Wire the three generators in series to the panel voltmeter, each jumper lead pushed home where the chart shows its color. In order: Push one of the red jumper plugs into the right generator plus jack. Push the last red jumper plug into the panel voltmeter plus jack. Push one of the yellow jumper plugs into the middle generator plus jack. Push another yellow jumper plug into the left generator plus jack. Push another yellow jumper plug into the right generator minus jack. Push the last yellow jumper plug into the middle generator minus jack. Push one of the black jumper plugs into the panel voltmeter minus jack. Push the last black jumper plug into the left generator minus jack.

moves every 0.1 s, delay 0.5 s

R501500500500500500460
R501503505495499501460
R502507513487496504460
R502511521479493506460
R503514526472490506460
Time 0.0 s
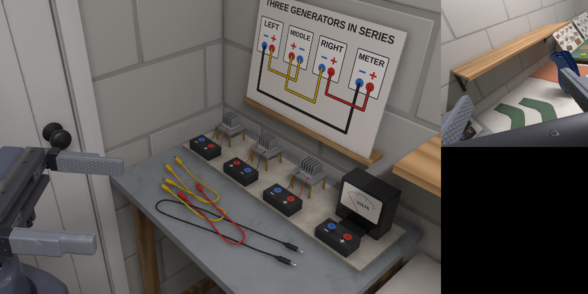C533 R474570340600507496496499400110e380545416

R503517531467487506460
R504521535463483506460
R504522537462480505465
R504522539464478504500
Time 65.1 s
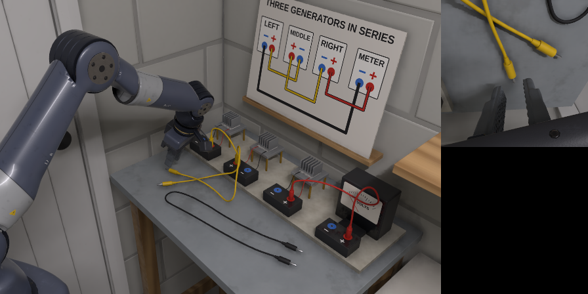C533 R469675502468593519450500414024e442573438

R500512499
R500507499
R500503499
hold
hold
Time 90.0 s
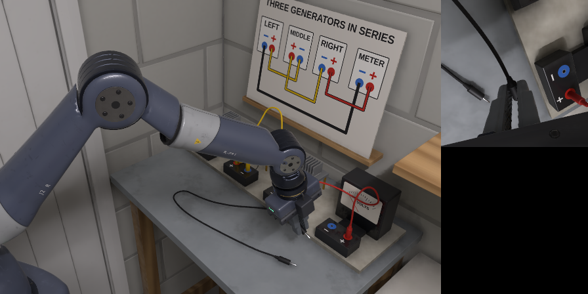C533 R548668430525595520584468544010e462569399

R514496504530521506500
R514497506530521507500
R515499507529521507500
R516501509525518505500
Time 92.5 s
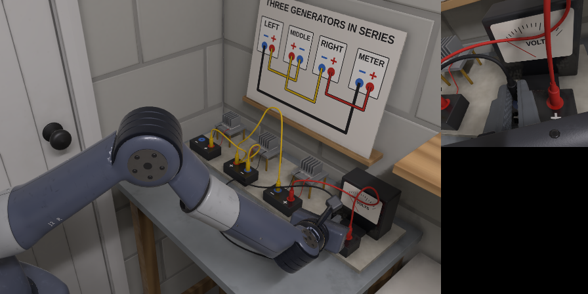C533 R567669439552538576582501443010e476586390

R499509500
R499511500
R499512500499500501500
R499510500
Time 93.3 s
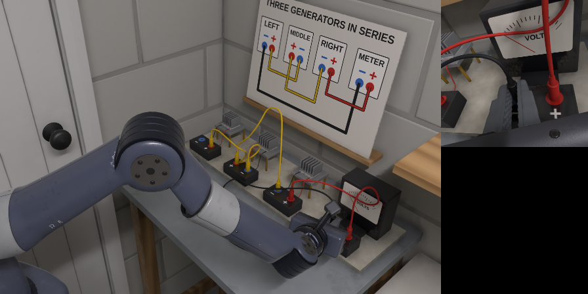C533 R566672439553537576582500443010e477589390

R499504500
R499500500
R499497500
R499496500
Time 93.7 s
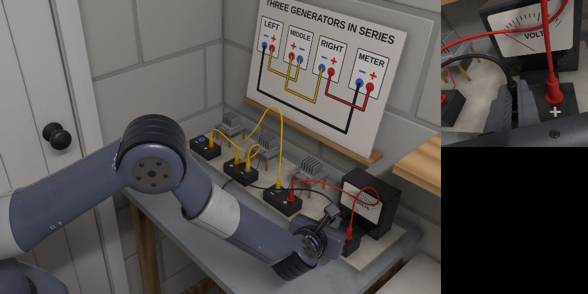C533 R566672439553536577582500443010e477589390

hold
hold
R499496500501500500510
R499497500
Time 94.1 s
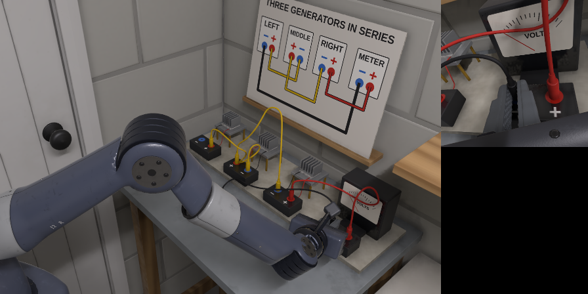C533 R566672439552538576582500443010e477588390

hold
hold
hold
hold
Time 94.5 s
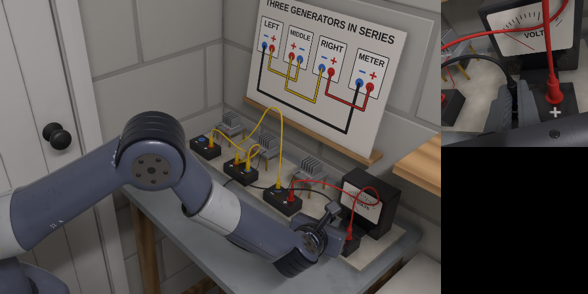C533 R566672439552539576582500443010e477588390

hold
R494494492500501500500
R488487484498501501500
R483481479493498500500
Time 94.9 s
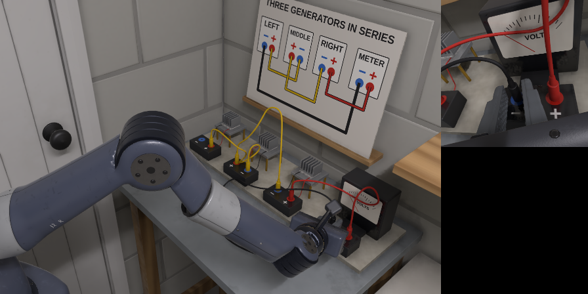C533 R566671439552538576582501443020e477588390

R481480478487493497500
R483483483480487494500
R486488487474482492505
R487491490471480491500
R486493491470480492500
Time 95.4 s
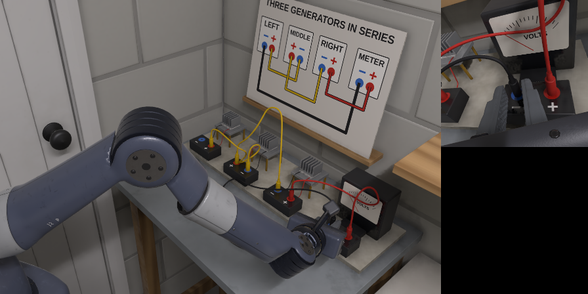C533 R563668434552540575582500443020e473581387

R486495493470481492500
R487497494471481492500
R486500494471481493500
R486502494471481494500
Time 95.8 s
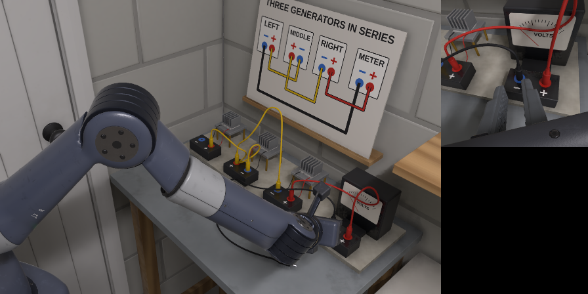C533 R557661427542559569591476465025e466571386

R486504495471481495500
R486506496471481495500
R486507496471481495500
R486509496472480495500
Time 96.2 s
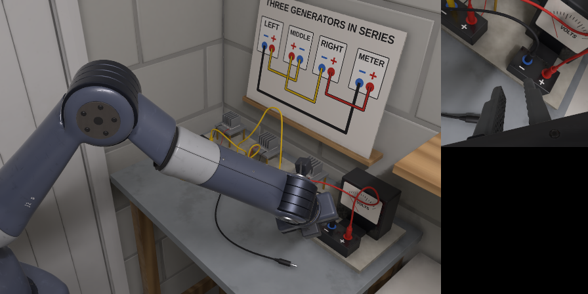C533 R551660424533581548591459507025e460565390

R486512497472479496500
R487514497472479497500
R488518497477483499500
R489521498483487500500
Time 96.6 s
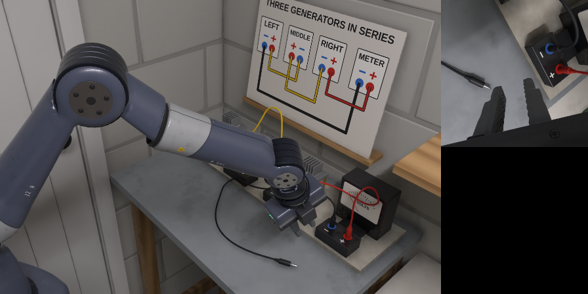C533 R545662422530594519579465550025e456562397

R492519498491493501500
R496514499497498502500
R498508499
hold
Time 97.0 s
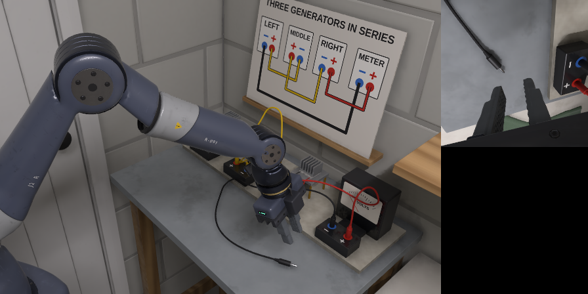C533 R539667421534594490556489582025e455563405

hold
hold
R501508497500493500500
R503516495500487500500
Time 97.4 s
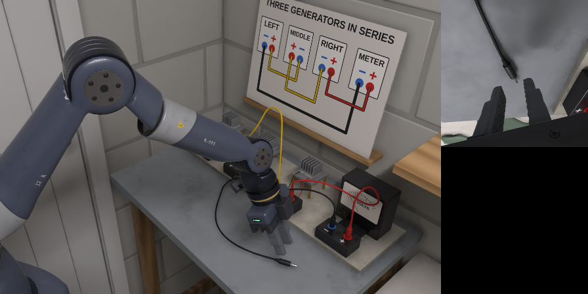C533 R537675421533593482549500587025e457566408

R502519496500491500500
R500516499500497500500
R499512500
R499508499
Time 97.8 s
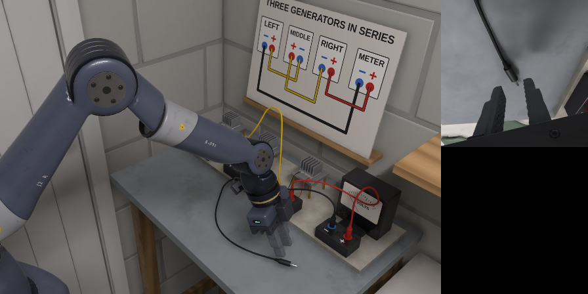C533 R537676420533593483545500589025e457567407

hold
hold
R500501500500500500475
hold
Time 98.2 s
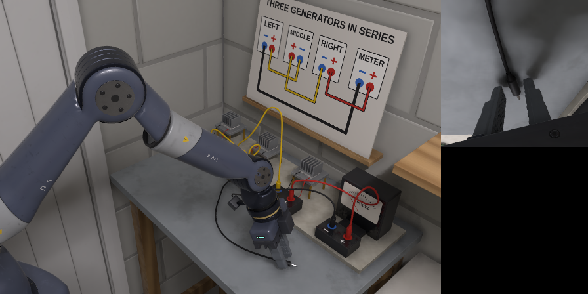C533 R538684419534593486538500593025e461570407

hold
hold
hold
hold
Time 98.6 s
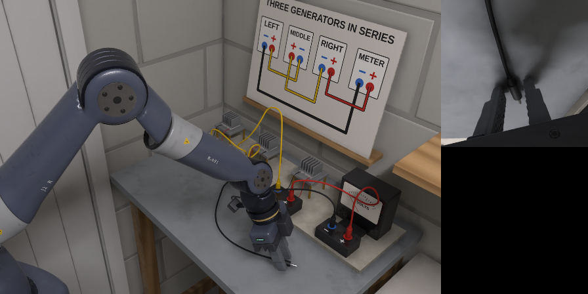C533 R538684419534593486538500593021e461570407

R496490504500498499500
R493479511499494498500
R487475521494484498500
R483478528487473498500
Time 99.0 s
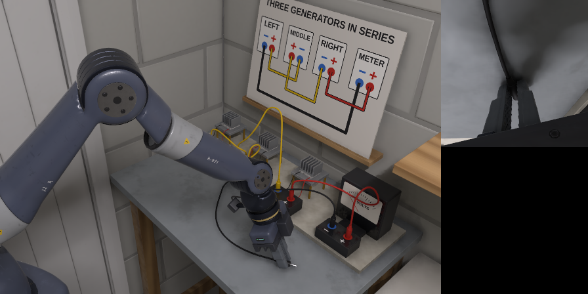C533 R538684419534593486538500593010e461570407

R480482532482465498500
R480485533479462498500
R480488533477460498500
R480490534477460498500
R479491536476460498500
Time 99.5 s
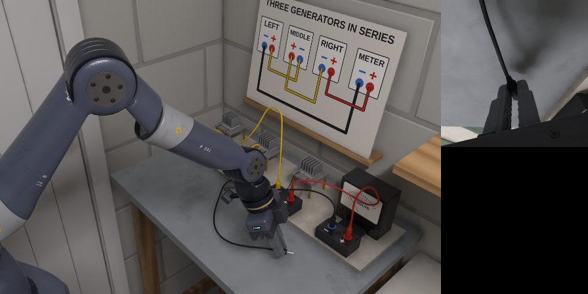C533 R534676426539591486521506598010e453564410

R479492537476461497500
R478492537477463496500
R478492539477463495500
R478494540476463495500
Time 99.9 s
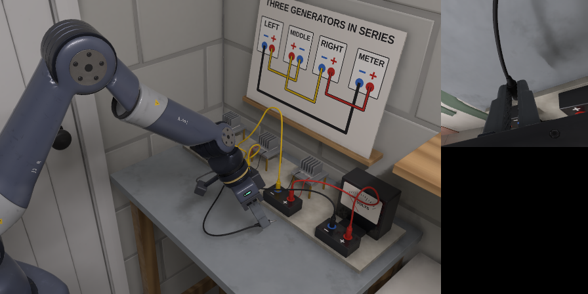C533 R525670441551585484465537586010e445560418

R478495542476463494500
R478495542476464493500
R477495542476464491500
R478496542476465490500
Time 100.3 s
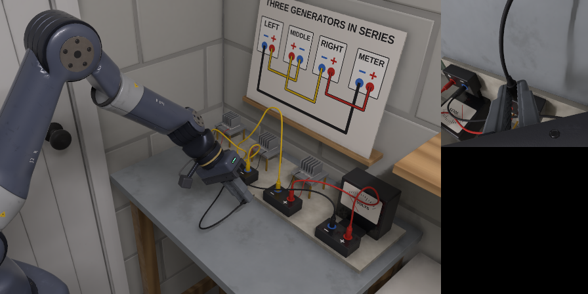C533 R516667457563577488430563535010e437559425

R478497543476465489500
R479498543475466488500
R480498542475467486500
R482498541475468484500
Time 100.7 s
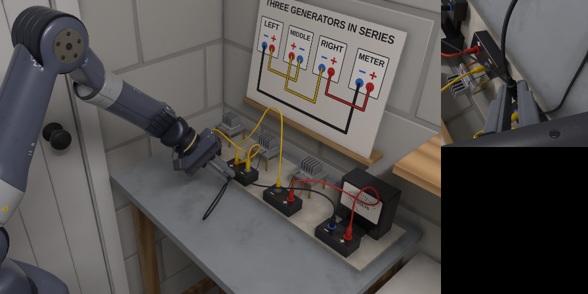C533 R506665476574568500436570469010e430560433

R484498540476469483500
R485499541476469482500
R487500540477472481500
R490501539482477483500
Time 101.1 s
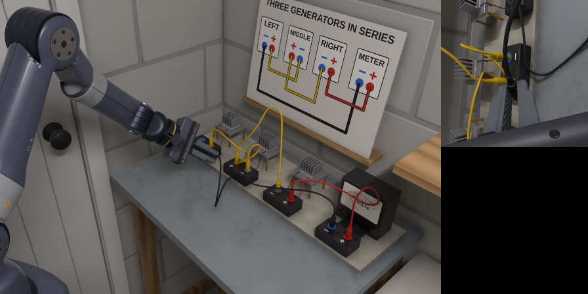C533 R497664496580557517478555419010e425564440

R495503535489484487500
R501503525496492492500
R505503515
R505501506
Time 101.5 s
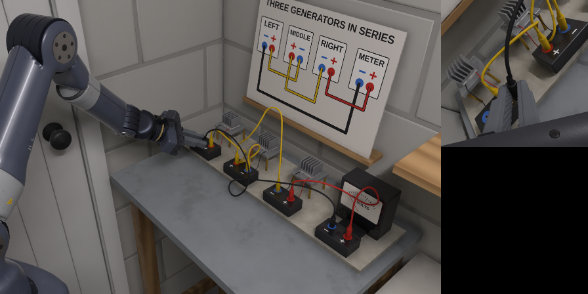C533 R490664514581546536531519407010e422569447

R502499501501500500500
R500498499
hold
hold
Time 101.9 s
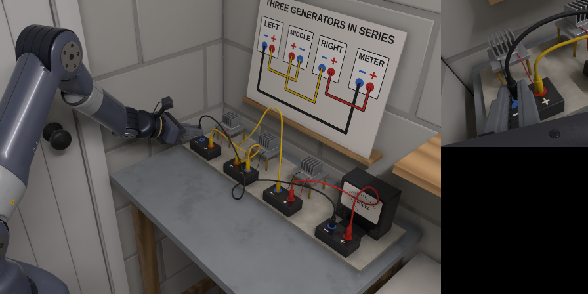C533 R489665528580538546550499414010e423576453

hold
R500501500
R500502502501500501500
R499503503
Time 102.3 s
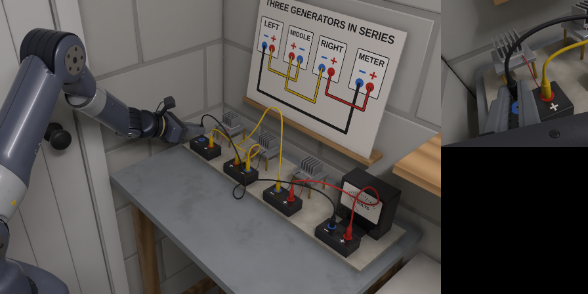C533 R490666529580538546550499414010e423576453

R499504502
R500505500
R500504499
R500503499
R500504499
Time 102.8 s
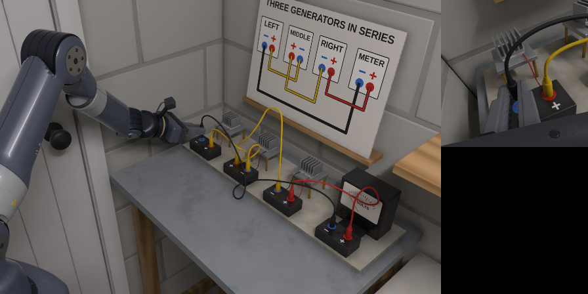C533 R490667530580538547550500414010e423578454

R500504499
R500505499
R500507499
R501508499
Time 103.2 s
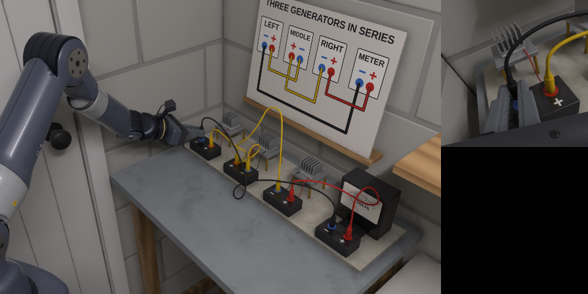C533 R490669530580538547550500414010e423579455

R500507499
R501508499
R500510499
R500511499
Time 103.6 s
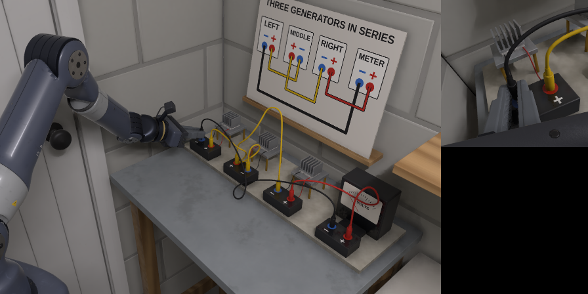C533 R490670530580538547550500414010e424580455

R501512499
hold
R501509499
hold
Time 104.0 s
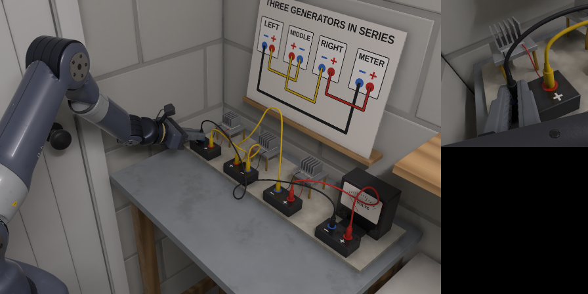C533 R489671530580537547550501413010e424581456

hold
R500505499
R500501499
R500499499
R500498499
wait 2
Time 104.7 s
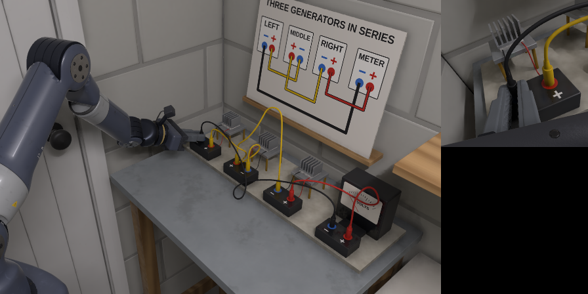C533 R489672530580537547550500414010e424582456

hold
R500498499501500500510
R500499499
hold
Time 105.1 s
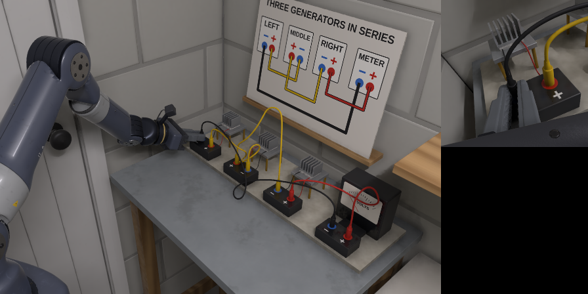C533 R490672530580538547550500414010e424581456

hold
hold
hold
hold
hold
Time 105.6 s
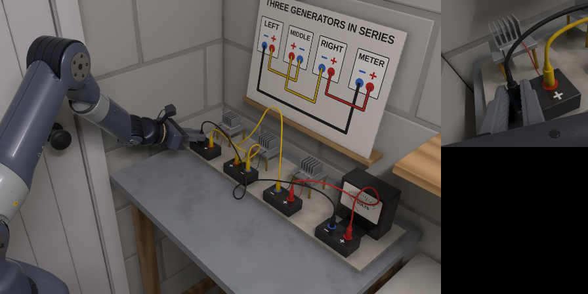C533 R490672530580538547550501414020e424581456

hold
R500499498
R501499498
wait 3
R492493493499500500500
R485486487498499500500
R481478480496498502500
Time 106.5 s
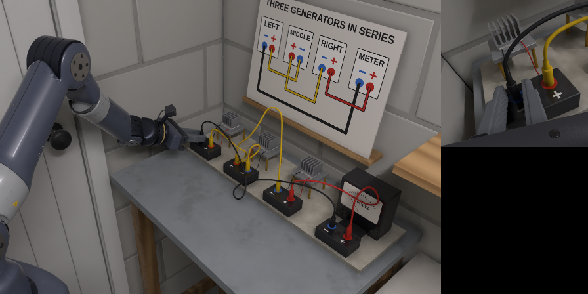C533 R490672530580538547550501414020e424581456

R481474474494499504500
R483473472491499508500
R487477473489499513540
R489478474489498515540
